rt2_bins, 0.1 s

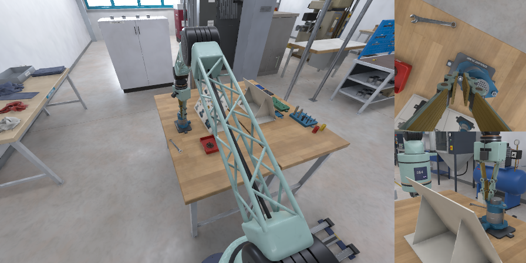R 1030 -48 151, 0 0 -100, 95 30 0, 12. Camera 58 181 858, 70 -25 -66, -34 -94 0

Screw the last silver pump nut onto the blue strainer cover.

0 128 128 128 129 127 98 243
